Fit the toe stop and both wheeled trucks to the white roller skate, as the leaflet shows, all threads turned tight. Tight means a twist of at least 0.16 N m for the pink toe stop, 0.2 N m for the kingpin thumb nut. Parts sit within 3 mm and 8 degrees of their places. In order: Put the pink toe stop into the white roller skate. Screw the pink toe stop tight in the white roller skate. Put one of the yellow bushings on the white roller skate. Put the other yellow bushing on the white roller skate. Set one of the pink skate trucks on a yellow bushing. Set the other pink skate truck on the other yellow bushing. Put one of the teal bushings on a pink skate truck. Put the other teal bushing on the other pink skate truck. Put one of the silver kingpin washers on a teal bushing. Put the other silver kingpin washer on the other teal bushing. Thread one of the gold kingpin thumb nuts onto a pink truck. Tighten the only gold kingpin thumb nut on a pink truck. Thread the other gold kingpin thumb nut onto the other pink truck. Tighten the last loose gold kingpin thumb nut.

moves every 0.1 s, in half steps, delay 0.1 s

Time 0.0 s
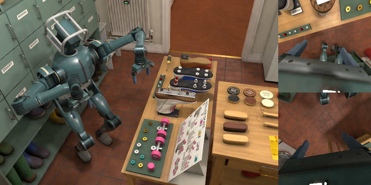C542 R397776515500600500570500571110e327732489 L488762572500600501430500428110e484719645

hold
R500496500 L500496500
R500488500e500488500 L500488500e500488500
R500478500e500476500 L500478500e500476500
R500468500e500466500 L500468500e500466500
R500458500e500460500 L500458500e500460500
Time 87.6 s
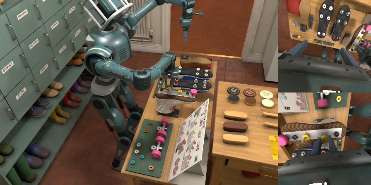C542 R530763550500600500401500513022e493696487 L563714618499600501475500403110e524671680

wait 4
R499502498
hold
R499504498
R498502501
hold
R500502503
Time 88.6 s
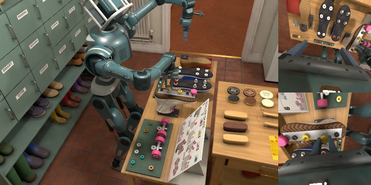C542 R530763550500600500401500513022e493696487 L563714618499600501475500403110e524671680

hold
R500504503
R501504502
hold
R504502502
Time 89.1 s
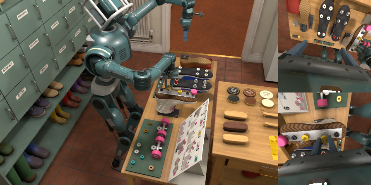C542 R530764550500600500401500513022e493697488 L563714618499600501475501403110e524671680

hold
R503502500
hold
R502500499
R502500499
R500502500
hold
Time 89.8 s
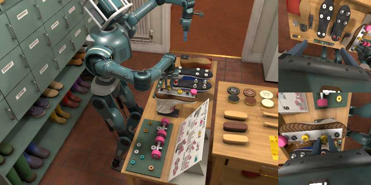C542 R530764550500600500401500513022e493697487 L563714618499600501475501403110e524671680

hold
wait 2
R500502500
R500506500
R500510500
R500512500
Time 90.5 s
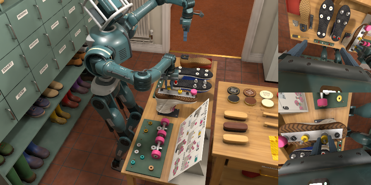C542 R530766550500600500401500513022e493698487 L563714618499600501475500403110e524671680

R500512500
R501510502
R500510500
R500510500
R500512500
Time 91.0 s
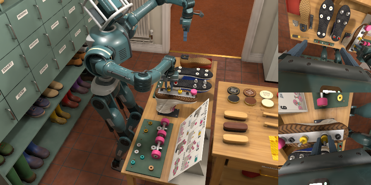C542 R530769550500600500401500513022e493699488 L563714618499600501475500403110e524671680

R500510500
R500508500
R500506500
hold
R500500500
hold
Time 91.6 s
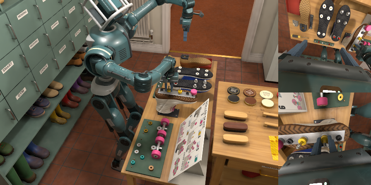C542 R530770550500600500401500513022e493700488 L563714618499600501475500403110e524671680

hold
hold
hold
hold
R500500500500500500510
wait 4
R500490500
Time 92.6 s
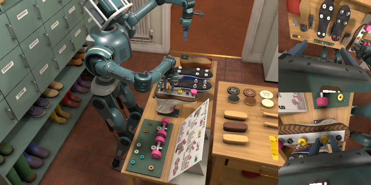C542 R530770550500600500401500513032e493700488 L563714618499600501475500403110e524671680

R500474500
R500454500
R499438498
R493450473
R484476438500504500497
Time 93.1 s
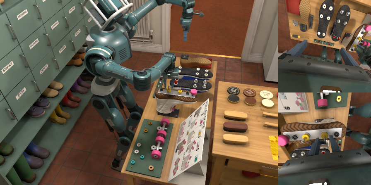C542 R530759548500600500401500513032e491695485 L563714618499600501475500403110e524671680

R477510418500506500500
R478538416500506500500
R479556424500506500500
R481566431500508500500
R482572437498508501500
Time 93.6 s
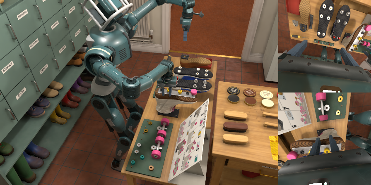C542 R524767529500600500402500518029e476700471 L563714618499600501475500403110e524671680

R484576443498506501500e464524476
R485580447500506500500e472524485
R487584450500506500500
R489580459500506500500
R491572470500506500500
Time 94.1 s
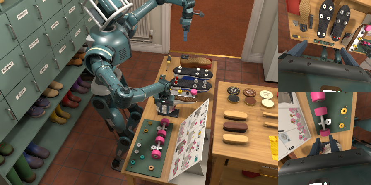C542 R520789514499600500403499524029e468708467 L563714618499600501475500403110e524670681

R494558477
R497544485499502498500
R499528491
R499516498
hold
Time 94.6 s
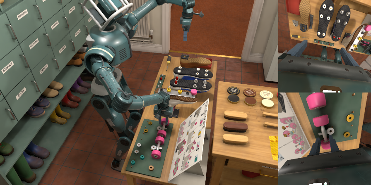C542 R519802509500600500404500527029e467713467 L563714618499600501475500403110e524670681

R500502500
hold
hold
R500510500
R500522497
R500530497
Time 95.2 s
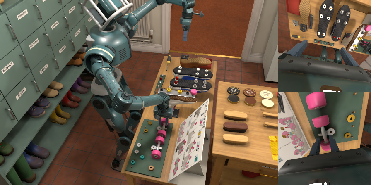C542 R519804509500600500404500527029e468714468 L563714618499600501475500403110e524670680

R502532499
R500528500
R500520500
R500512500
R500506500
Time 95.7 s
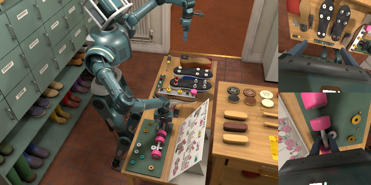C542 R519811508500600500404500527029e469718469 L563714618499600501475501403110e524670680

R500502500
R500502500501500502471
hold
R498502501500500500500
hold
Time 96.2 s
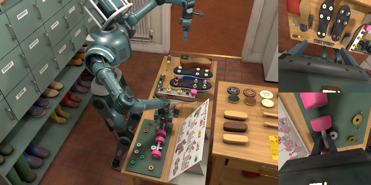C542 R519812508500600500404500527016e469718469 L563714618499600501475500403110e524670680

hold
hold
R500486500e500488497
R500466500e494478492
R503442500e489470488
R504422502e485464486
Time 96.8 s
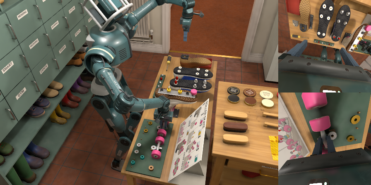C542 R519805509500600500404500527016e468714468 L563714618499600501475501403110e524671680

R506406505e486460488
R509396509e491456491
R514394512e497458495
R518396519e507460500
R524398524e520458511
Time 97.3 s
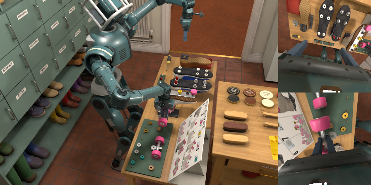C542 R522777512500600500404500527016e466702466 L563714618499600501475501403110e524670680

R531402530e529458517
R539406539
R545414547
R552426554
R561438560
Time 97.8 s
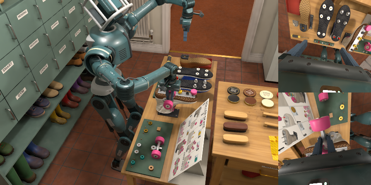C542 R532754521500600500404500527016e478692474 L563714618499600501475501403110e524671680

R570458568
R570478573
R563502566
R555520554
R538530537
